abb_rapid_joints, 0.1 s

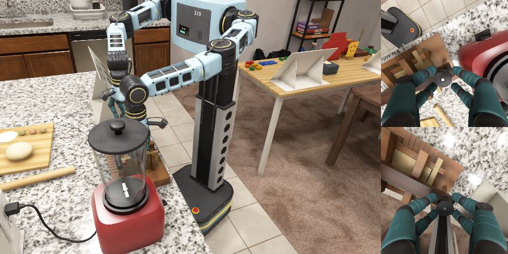R joints 80 -2 -91 54 -97 84 -40, 529 42 163, -1 0 -100, 12 -99 0, 26, tips 19 -21 131, 19 21 131, -19 22 131, -19 -21 131. L joints 82 25 -92 43 -90 83 59, 620 257 164, -3 -1 -100, 76 65 -3, 27, tips 18 21 131, 19 -22 131, -19 -22 131, -19 21 131. Torso joints 894. Base. Camera 1023 826 729, -62 -55 -56, -69 73 5
T_ROB_R: MoveAbsJ [80.2,-2.5,-91.0,53.9,-97.3,84.0,-40.1], vmax, fine, tool0;
T_ROB_R: g_MoveTo 26.2;
T_ROB_R: Set_thumb [18.6,-21.0,130.5];
T_ROB_R: Set_index [18.6,21.4,131.4];
T_ROB_R: Set_middle [-18.6,21.9,131.4];
T_ROB_R: Set_ring [-18.6,-21.2,130.6];
T_ROB_L: MoveAbsJ [82.4,25.0,-92.1,43.5,-90.1,82.6,59.1], vmax, fine, tool0;
T_ROB_L: g_MoveTo 26.7;
T_ROB_L: Set_thumb [18.5,21.0,131.0];
T_ROB_L: Set_index [18.6,-21.9,131.4];
T_ROB_L: Set_middle [-18.6,-21.9,131.0];
T_ROB_L: Set_ring [-18.6,20.9,131.3];
Set_torso [894.1];
Set_base [0.0,0.0,0.0];

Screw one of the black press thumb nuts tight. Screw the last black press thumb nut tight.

T_ROB_R: MoveAbsJ [80.7,-2.9,-91.8,53.3,-96.1,83.8,-74.4], vmax, fine, tool0;
T_ROB_R: g_MoveTo 26.7;
T_ROB_R: Set_thumb [18.6,-21.2,130.6];
T_ROB_R: Set_index [18.6,21.3,131.5];
T_ROB_R: Set_middle [-18.6,22.0,131.6];
T_ROB_L: MoveAbsJ [82.5,26.1,-92.1,45.7,-90.8,82.0,96.7], vmax, fine, tool0;
T_ROB_L: g_MoveTo 27.0;
T_ROB_L: Set_thumb [18.5,21.2,131.0];
T_ROB_L: Set_index [18.6,-21.8,131.5];
T_ROB_L: Set_middle [-18.6,-22.3,131.1];
T_ROB_L: Set_ring [-18.6,20.7,130.9];
Set_base [-0.1,0.0,0.0];
